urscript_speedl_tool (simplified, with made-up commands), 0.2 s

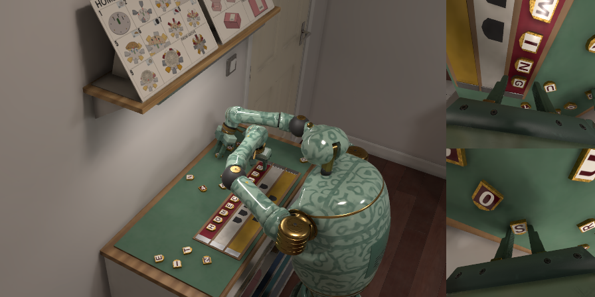R 18 1381 1772, -35 92 -18, 45 0 -89, 29. L 196 1352 1657, 12 96 24, -88 -1 48, 51. Base. Camera 1407, 2 61 80, 100 -3 0

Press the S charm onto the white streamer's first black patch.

right: speedl(in_tool([-0.031, 0.008, -0.073, -0.02, 0.00, -0.04]), a=5)
right: rq_move(255)
left: speedl(in_tool([0.244, 0.043, -0.078, -0.08, 0.14, -0.31]), a=5)
left: rq_move(131)
set_base([0.000, 0.000, 0.00])
